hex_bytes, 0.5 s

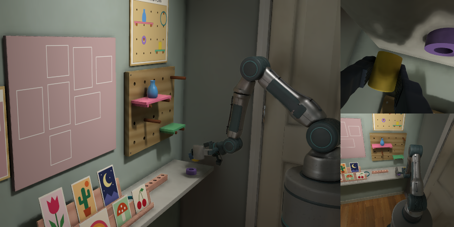R 125 593 1887, -73 41 54, -59 0 -81, 39. Base. Camera 665, 0 19 98, 100 -2 0

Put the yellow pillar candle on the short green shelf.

3269984EB7A981D7C0ABE800800800
